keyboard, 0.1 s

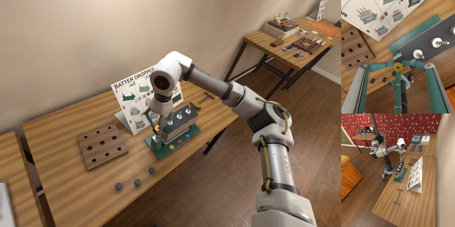R 23 577 370, -1 100 0, 92 1 -40, 24, tips 0 -18 199, 16 9 198, -16 9 199. Base. Camera 1627, 11 78 62, 99 -13 0

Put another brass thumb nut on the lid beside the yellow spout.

> r1 e13 x15
